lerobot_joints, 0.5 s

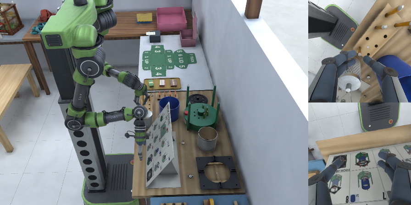R joints -1 -29 128 -41 -101 -92, 269 -289 139, 0 0 -100, 9 100 0, 87, tips 0 -53 146, 12 52 147, -12 52 147. L joints -44 -32 127 -39 -85 -104, 267 136 119, 0 0 -100, 85 53 0, 16, tips 0 17 146, 12 -16 147, -12 -16 147. Torso joints 727. Base. Camera 355 -1271 1327, 0 76 -65, 100 -3 -4
{"right_j1.pos": -0.8, "right_j2.pos": -28.9, "right_j3.pos": 128.5, "right_j4.pos": -40.8, "right_j5.pos": -101.0, "right_j6.pos": -91.8, "right_grip.pos": 69, "right_thumb_x.pos": 0.0, "right_thumb_y.pos": -52.6, "right_thumb_z.pos": 145.7, "right_index_x.pos": 11.5, "right_index_y.pos": 51.8, "right_index_z.pos": 146.8, "right_middle_x.pos": -11.5, "right_middle_y.pos": 51.8, "right_middle_z.pos": 146.8, "left_j1.pos": -43.9, "left_j2.pos": -32.2, "left_j3.pos": 126.8, "left_j4.pos": -38.7, "left_j5.pos": -84.6, "left_j6.pos": -103.8, "left_grip.pos": 13, "left_thumb_x.pos": 0.0, "left_thumb_y.pos": 16.9, "left_thumb_z.pos": 145.6, "left_index_x.pos": 11.5, "left_index_y.pos": -16.3, "left_index_z.pos": 146.7, "left_middle_x.pos": -11.5, "left_middle_y.pos": -16.0, "left_middle_z.pos": 146.8, "t1.pos": 727.4, "forward.pos": 0.0, "left.pos": 0.0, "turn_left.pos": 0.0}

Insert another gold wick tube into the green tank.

{"right_j1.pos": -0.8, "right_j2.pos": -28.9, "right_j3.pos": 128.5, "right_j4.pos": -40.8, "right_j5.pos": -101.1, "right_j6.pos": -91.8, "right_grip.pos": 70, "right_thumb_x.pos": 0.0, "right_thumb_y.pos": -52.9, "right_thumb_z.pos": 145.7, "right_index_x.pos": 11.5, "right_index_y.pos": 52.4, "right_index_z.pos": 146.7, "right_middle_x.pos": -11.5, "right_middle_y.pos": 52.4, "right_middle_z.pos": 146.7, "left_j1.pos": -42.1, "left_j2.pos": -31.2, "left_j3.pos": 121.7, "left_j4.pos": -38.8, "left_j5.pos": -80.2, "left_j6.pos": -102.6, "left_grip.pos": 4, "left_thumb_x.pos": 0.0, "left_thumb_y.pos": 11.9, "left_thumb_z.pos": 145.6, "left_index_x.pos": 11.5, "left_index_y.pos": -11.3, "left_index_z.pos": 146.7, "left_middle_x.pos": -11.5, "left_middle_y.pos": -11.0, "left_middle_z.pos": 146.8, "t1.pos": 727.4, "forward.pos": -0.1, "left.pos": 0.0, "turn_left.pos": 0.0}
